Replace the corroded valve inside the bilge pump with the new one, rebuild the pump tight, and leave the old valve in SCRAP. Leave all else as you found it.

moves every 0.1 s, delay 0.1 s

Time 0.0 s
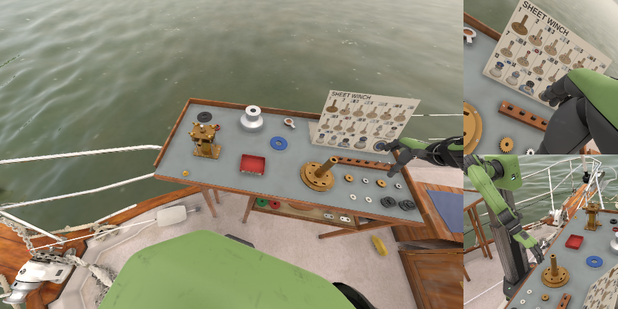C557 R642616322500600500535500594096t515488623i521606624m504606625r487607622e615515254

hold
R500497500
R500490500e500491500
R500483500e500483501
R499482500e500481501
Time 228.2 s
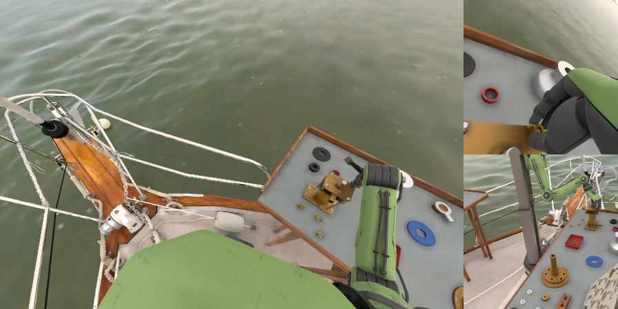C557 R625642310500600500591500542008t515534624i524556625m506559625r490543556e585619232

hold
Rt500504499i499497499m500497499
Rt501500500i500500501m500499500
Rt500498500i500502500m500502500
Rt500497500i500503500m500503500
Rt500496500i500504499m500504500
Rt500492500i500511499m500508500r500499502
Rt500493500i500511500m500509500r500499505
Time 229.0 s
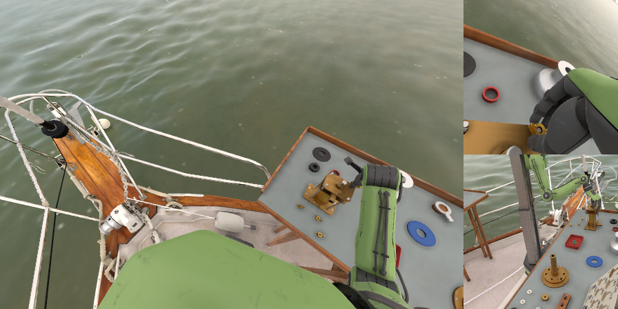C557 R625642310500600500591500542014t515531624i524559626m506562625r490543556e585619232

Rm500506500r500499505
Rt500497500i500503500r500499506
Rr500499505
Rr500499504
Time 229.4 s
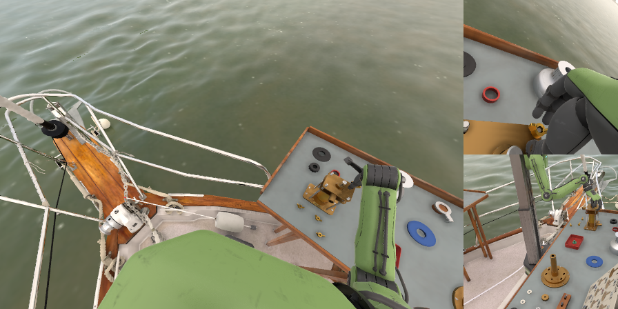C557 R625642310500600500591500542030t515525624i524570626m506570625r490541561e585619232

hold
R500495500r500500501
R500488500500501500500r500500501
R498482500500501499500
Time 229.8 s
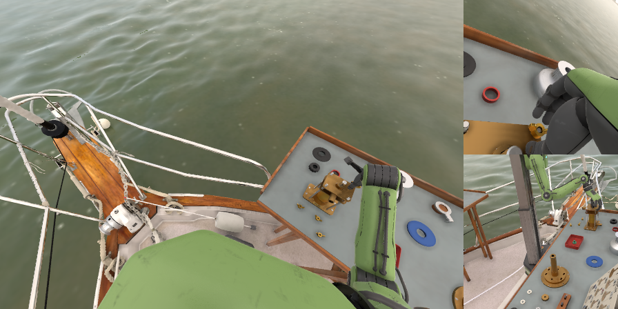C557 R625642310500600500591500542031t515524624i524570625m506570625r490540565e585619232

R496480499500499498500
R488480496500495497500
R477480493501491496500
R464485489501487497500
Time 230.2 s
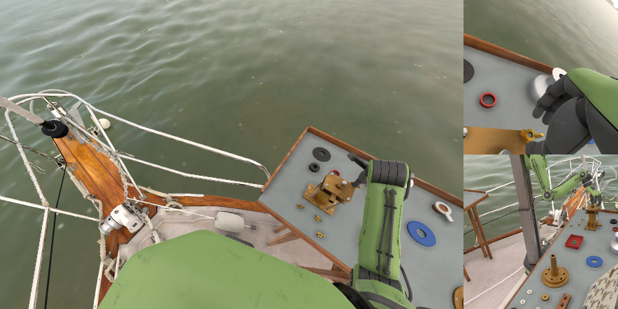C557 R623634309503600501590497544031t515524624i524570625m506570625r490540566e586618232

R455491486501485498500
R452501486500484499500
R454513488500484501500
R457523490499484502500
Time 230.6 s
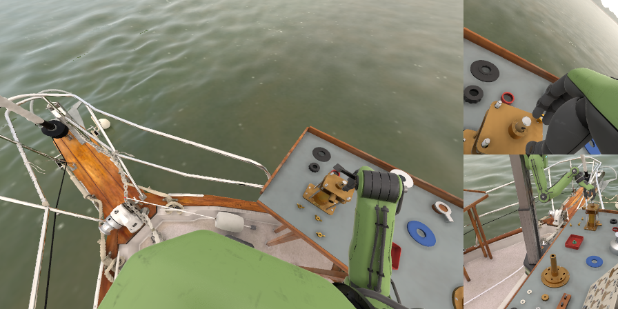C557 R606630304506600503578493562031t515524624i524570625m506570625r490540566e579623225

R459531491499485503500
R463538494499485503500
R468542498499486502500
R475545500499489502500
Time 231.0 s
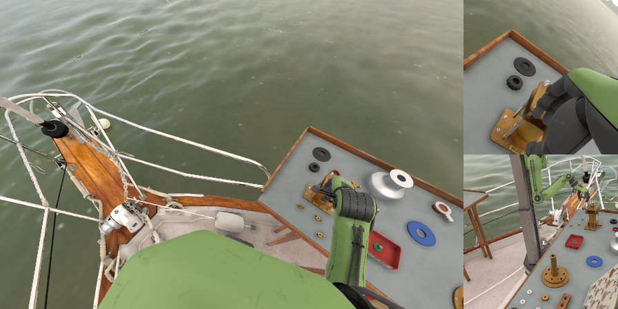C557 R589642300502600503562496578031t515524624i524570625m506570625r490540566e563628214

R483547502499492502500
R493546503499495501500
R502543502499498500500
R507535501
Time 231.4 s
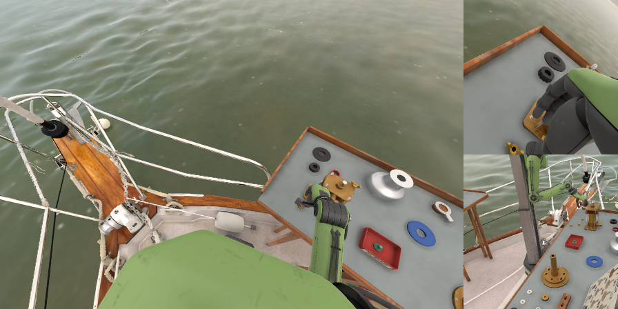C557 R581661301500600501552499586031t515524624i524570625m506570625r490540566e552630209

R507524500
R504514500500501500500
R502506500
hold
